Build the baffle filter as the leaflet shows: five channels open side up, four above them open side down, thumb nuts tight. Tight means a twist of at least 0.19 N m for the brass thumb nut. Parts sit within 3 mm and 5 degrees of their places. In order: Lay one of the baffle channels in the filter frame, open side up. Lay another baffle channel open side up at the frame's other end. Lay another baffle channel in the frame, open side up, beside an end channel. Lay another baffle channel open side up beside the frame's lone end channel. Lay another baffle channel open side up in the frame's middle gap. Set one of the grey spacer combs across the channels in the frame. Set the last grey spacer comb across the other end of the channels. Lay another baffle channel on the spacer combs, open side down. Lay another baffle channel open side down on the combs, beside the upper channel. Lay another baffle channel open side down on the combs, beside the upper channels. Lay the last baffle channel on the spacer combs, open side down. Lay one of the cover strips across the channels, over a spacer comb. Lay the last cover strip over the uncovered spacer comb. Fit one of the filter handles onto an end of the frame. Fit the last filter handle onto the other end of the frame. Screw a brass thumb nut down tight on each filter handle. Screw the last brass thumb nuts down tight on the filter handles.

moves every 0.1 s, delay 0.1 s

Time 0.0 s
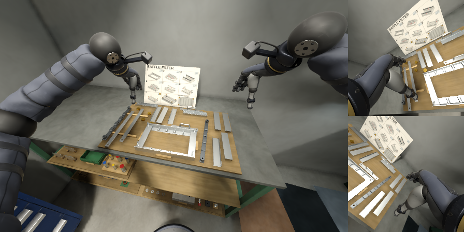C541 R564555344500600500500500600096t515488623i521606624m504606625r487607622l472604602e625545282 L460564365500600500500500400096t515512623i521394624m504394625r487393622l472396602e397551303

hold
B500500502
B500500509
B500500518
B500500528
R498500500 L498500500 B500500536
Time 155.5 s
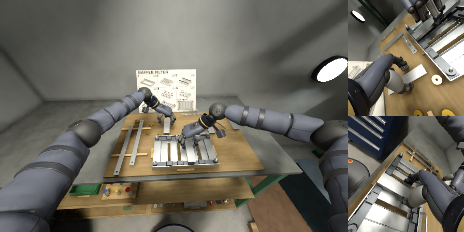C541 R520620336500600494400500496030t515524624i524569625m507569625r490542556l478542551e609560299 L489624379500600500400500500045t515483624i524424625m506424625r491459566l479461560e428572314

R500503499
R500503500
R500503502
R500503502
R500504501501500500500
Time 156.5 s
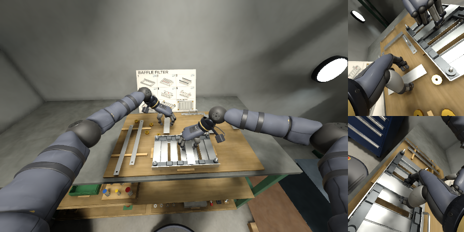C541 R520624336500600499400500496030t515524624i524569625m507569625r490542556l478542551e609562299 L489624379500600500400500500045t515483624i524424625m506424625r491459566l479461560e428572314

R500500500
hold
Rt502517496i499492498m499492498r500501500
Rt500502500i500499500m500499500r500501500
R500499500t500499500i500501500m500501500r500499500
Rt500498500i500503500m500503500r500499500
R500499500t500497500i500504500m500504500
R500498500t500494500i500506500m500506500r500500502l500499501
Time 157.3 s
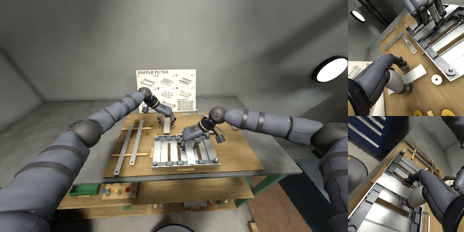C541 R520624336500600499400500496036t515521625i524572625m507572625r490541556l478542551e609562299 L489624379500600500400500500045t515483624i524424625m506424625r491459566l479461560e428572314

R500496500t500495500i500504500m500504500r500498503l500499504
R500492500t500497500r500499506l500499503
R500489500r500499504l501499505
R500489500r500500503
R500493499t500501500m499500500r500500502l500500503
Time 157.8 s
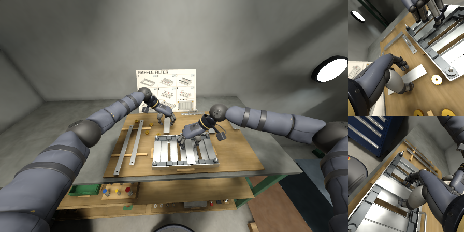C541 R520619336500600499400500496045t515516625i524576626m507576626r490540562l479540556e610560298 L489624379500600500400500500045t515483624i524424625m506424625r491459566l479461560e428572314

R500497499r500500502l500500502
R500499500r500500502l500500502
Rr500500502
Rr500500502
Rt500514500i497513500m498510500r500498496l501498497
Rt499519499i496509501m498513502
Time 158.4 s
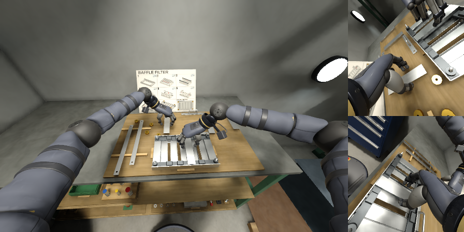C541 R520619336500600499400500496044t515519625i524578626m506578626r490539564l478539558e610560298 L489624379500600500400500500045t515483624i524424625m506424625r491459566l479461560e428572314

Rt502528493i498513500m499513502r500499495l501499497
Rt504528489i500513499m500513501r500499497l500499498
Rt505527487i501513499m500513500l500500499
Rt505524484i501513498m500513499
Rt505522481i501512497m500513498
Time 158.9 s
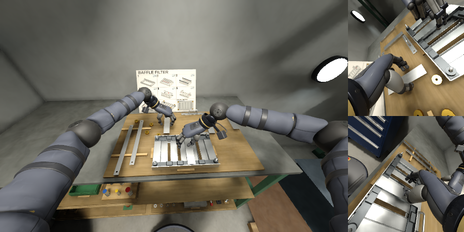C541 R520619336500600499400500496025t520560611i522600625m504600627r490537559l479538554e610560298 L489624379500600500400500500045t515483624i524424625m506424625r491459566l479461560e428572314

Rt505519481i501512496m500513497
Rt504515485i501512496m500513497
Rt503511489i501512495m500513497
Ri501511494m500513495
Ri501506496m500513495
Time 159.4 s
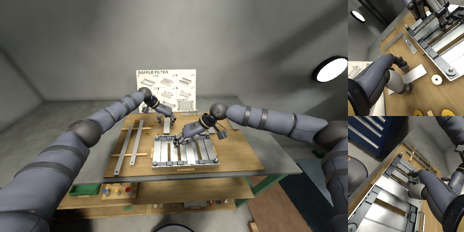C541 R520619336500600499400500496022t526583589i523618618m504620623r490537559l479538554e610560298 L489624379500600500400500500045t515483624i524424625m506424625r491459566l479461560e428572314

Ri501507495m500512494
R502499502500501500500i501510494m500510495
R507498506500504500500i501511493m500508496
R516497512500510500500i501510493m500506497e510493492
R527495521500517500500m500505498
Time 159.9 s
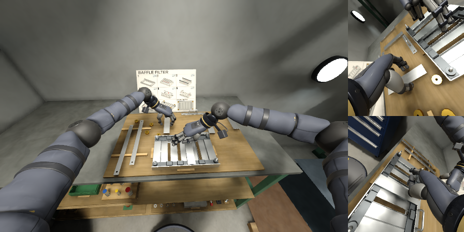C541 R523618339500600499400500504035t526584588i525632609m504636615r490537559l479538554e612558297 L490624379500600500400500500045t515483624i524424625m506424625r491459566l479461560e428572314

R536494527500522500500i500504497m500504498
R541494532501525500500i500501499m500504498
R543495534501526500500i500501499m500504498
R544497534500527500500i500502498e512493487
R544499534500527500500m500501499e510491489
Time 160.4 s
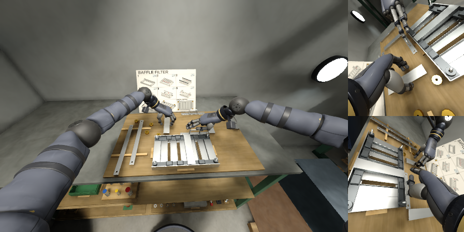C541 R545615356499600499412500548040t526584588i525635607m504643612r490537559l479538554e620555288 L489623379500600500400500500045t515483624i524424625m506424625r491459566l479461560e427572314

R544500534501527499500t500500501e507494492
R544503534500527499500
R544505534500527499500
R543508534501526499500
R543510533501526499500
